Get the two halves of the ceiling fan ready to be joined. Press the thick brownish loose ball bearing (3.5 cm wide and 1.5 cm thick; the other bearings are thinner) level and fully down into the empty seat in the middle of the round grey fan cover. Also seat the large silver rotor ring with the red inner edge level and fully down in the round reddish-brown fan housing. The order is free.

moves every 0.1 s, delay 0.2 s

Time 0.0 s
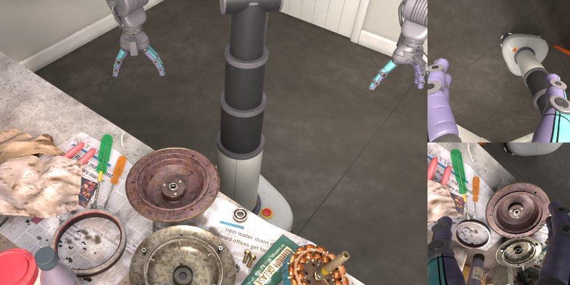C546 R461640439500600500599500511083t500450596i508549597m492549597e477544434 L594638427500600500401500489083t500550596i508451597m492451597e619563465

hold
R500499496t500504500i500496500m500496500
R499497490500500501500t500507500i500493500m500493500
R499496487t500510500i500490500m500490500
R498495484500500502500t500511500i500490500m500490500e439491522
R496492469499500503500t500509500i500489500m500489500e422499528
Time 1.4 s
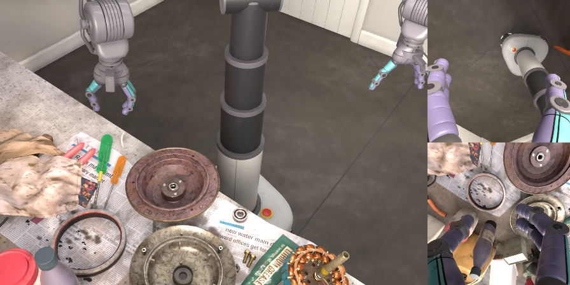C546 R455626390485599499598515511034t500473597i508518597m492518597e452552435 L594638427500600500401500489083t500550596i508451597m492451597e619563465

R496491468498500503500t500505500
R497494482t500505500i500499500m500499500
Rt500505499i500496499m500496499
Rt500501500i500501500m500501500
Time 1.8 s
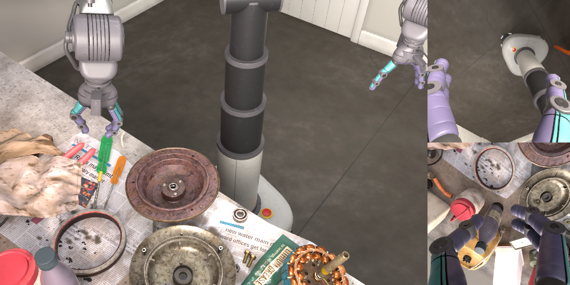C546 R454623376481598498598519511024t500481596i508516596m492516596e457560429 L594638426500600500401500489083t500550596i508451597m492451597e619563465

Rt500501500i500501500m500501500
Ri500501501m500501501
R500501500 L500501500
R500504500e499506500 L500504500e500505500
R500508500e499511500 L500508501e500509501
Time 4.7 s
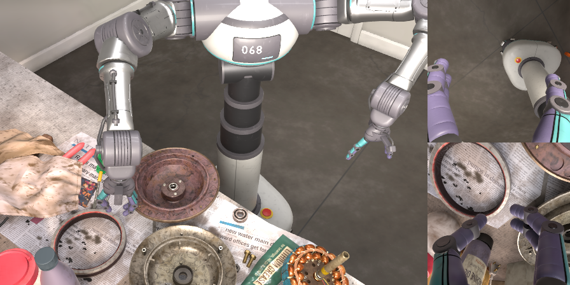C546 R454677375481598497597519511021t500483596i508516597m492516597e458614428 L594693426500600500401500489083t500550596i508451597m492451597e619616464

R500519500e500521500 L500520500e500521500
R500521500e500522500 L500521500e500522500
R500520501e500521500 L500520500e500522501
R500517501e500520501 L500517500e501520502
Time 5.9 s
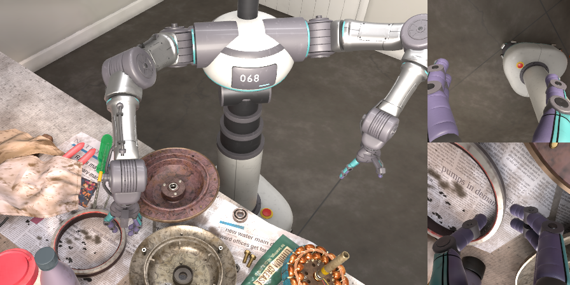C546 R454695375481598497598519511021t500483596i508516597m492516597e458633428 L594710427500600500401500489083t500550596i508451597m492451597e619635465

R499513500
R500512500 L500500500
R500511499
R500507500
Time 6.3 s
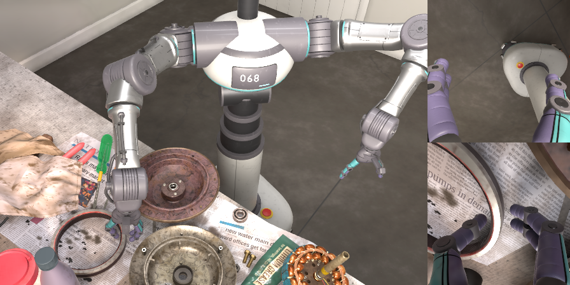C546 R453701375481598497597519511021t500483596i508516597m492516597e458636427 L594711427500600500401500489083t500550596i508451597m492451597e619635465

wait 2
Ri500501500m500501500
Rt500501500i500498500m500498500
Rt500505500i500495500m500495500
hold
Rt500505500i500495500m500495500
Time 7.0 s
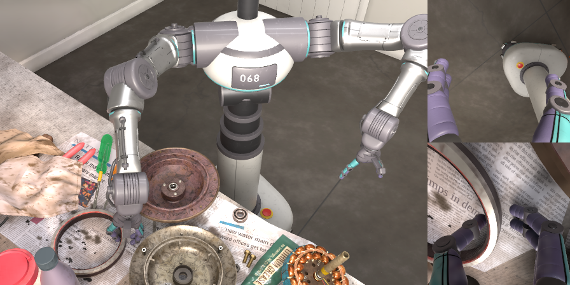C546 R454704375481598497598519511020t500484596i508515597m492515597e458638427 L594711427500600500401500489083t500550596i508451597m492451597e619635465

Rt500499500i500495500m500494500
Ri500495500m500495500
Ri500495500m500494500
Ri500494500m500494500
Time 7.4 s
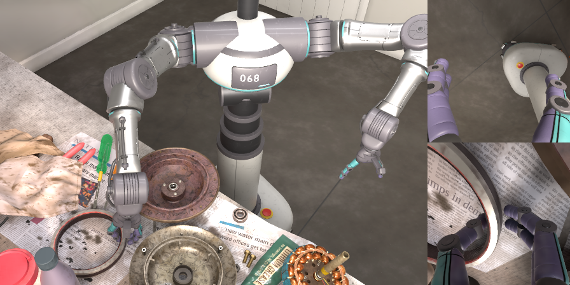C546 R453704375481598497598519511012t500487596i508510597m492509597e458638427 L594711427500600500401500489083t500550596i508451597m492451597e619635465

Rt500506498i500496498m500496498
Rt500519491i500487492m500487492
Rt500530479i500478483m500478483
Rt500534470i500472477m500472477
R500499500500500501500i500473478
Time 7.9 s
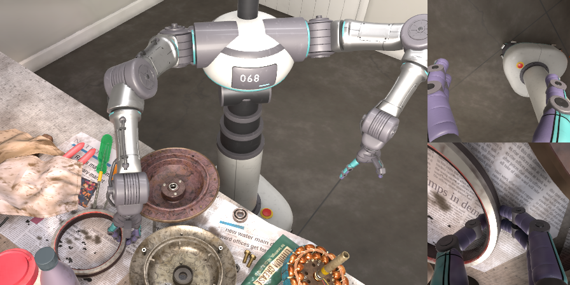C546 R454704375481598497598519511006t500488595i508505596m492505596e458638427 L594711427500600500401500489083t500550596i508451597m492451597e619635465

R500496500500500504500i500473479
R500493500499500507500
R500490500499500509500
R500486501499500510500
R501481501499500508500
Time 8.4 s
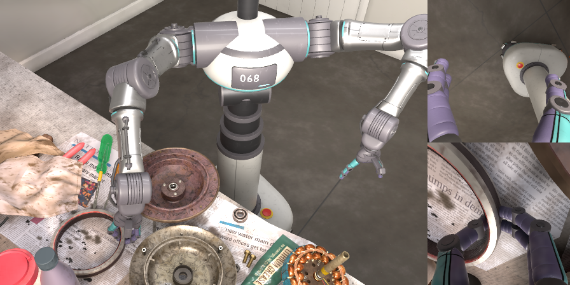C546 R453703375476597497596524511005t500488595i508504596m492504596e460637427 L594711427500600500401500489083t500550596i508451597m492451597e619635465

R501476501499500506500
R501472501499500505500
R501470501500500504500
R500474501500500504500
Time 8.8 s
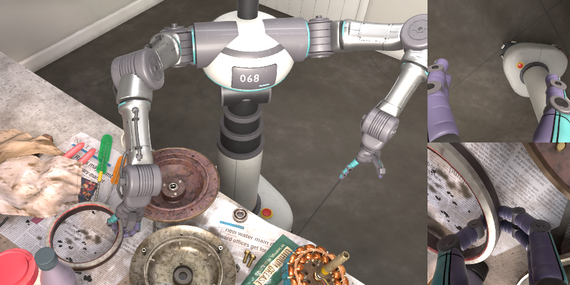C546 R453695375466594496593534511005t500488595i508504596m492504596e463632427 L594711427500600500401500489083t500550596i508451597m492451597e619635465

R500480500
R500488500
Rt500533469i500474480m500473479
hold
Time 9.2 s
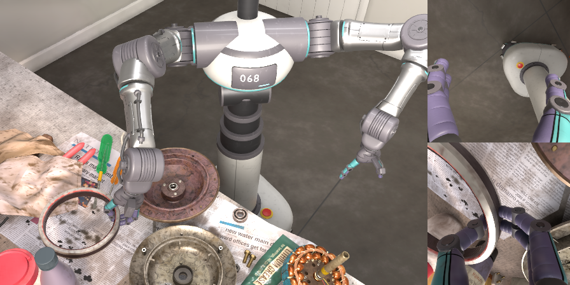C546 R453685376462592496592538511005t500488595i508504596m492504596e464626430 L594711427500600500401500489083t500550596i508451597m492451597e619635465

hold
R512498507499504501500
R525497514499509500500
R536495520500513499500
